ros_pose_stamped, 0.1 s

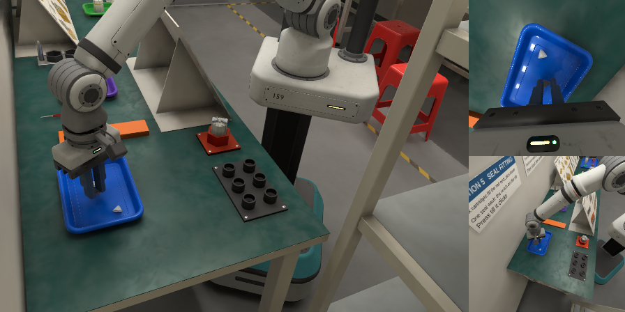R 619 -343 32, 0 -1 -100, 92 -39 0, 14. Camera 1114 -19 579, -77 -10 -62, -20 97 10
pose: {position: {x: 0.6189, y: -0.3434, z: 0.0320}, orientation: {x: 0.834, y: 0.552, z: -0.001, w: 0.003}}
gripper: {position: 0.0142}

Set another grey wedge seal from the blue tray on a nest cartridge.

pose: {position: {x: 0.6116, y: -0.3383, z: 0.0727}, orientation: {x: 0.834, y: 0.552, z: -0.001, w: 0.003}}
gripper: {position: 0.0114}
